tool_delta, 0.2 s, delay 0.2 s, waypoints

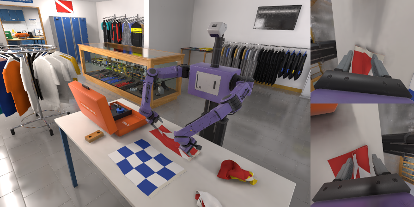R 41 724 1198, 49 79 36, 63 -61 47, 57. L 257 723 883, 49 79 37, -63 61 -47, 56. Base. Camera 776, 1 41 91, 100 -2 0

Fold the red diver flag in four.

R505474468517500498481 L496511479483500498482 B500500500
